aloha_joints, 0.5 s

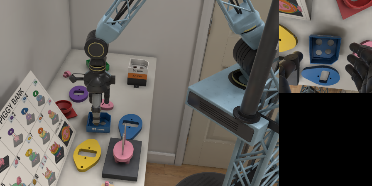R joints -59 32 -6 115 6 33 90, 402 474 85, 0 -1 -100, 76 -65 0, 107, tips 0 -67 176, 30 64 178, 0 64 178, -30 64 178. Torso joints 524. Camera -437 1072 866, 59 -58 -56, -66 -75 7
[-1.036, 0.557, -0.109, 2.013, 0.098, 0.583, 1.564, 0.71, 0.000, -0.067, 0.176, 0.030, 0.064, 0.178, 0.000, 0.064, 0.178, -0.030, 0.064, 0.178, 0.524]

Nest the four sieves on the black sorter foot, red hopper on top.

[-1.035, 0.561, -0.106, 2.017, 0.102, 0.569, 1.563, 0.71, 0.000, -0.067, 0.176, 0.030, 0.064, 0.178, 0.000, 0.064, 0.178, -0.030, 0.064, 0.178, 0.525]
